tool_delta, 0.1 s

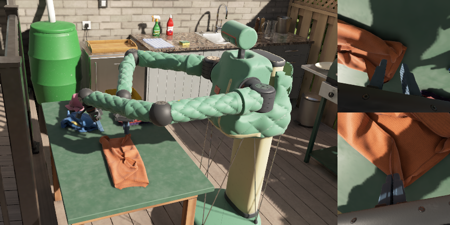R -175 987 1747, 11 99 -10, -96 13 25, 2. L -321 967 1732, 35 93 1, -41 14 90, 29. Base. Camera 1856, 3 44 90, 100 -7 0

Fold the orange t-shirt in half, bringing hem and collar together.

R498513498507498504499 L520488479493499503504 B500500500
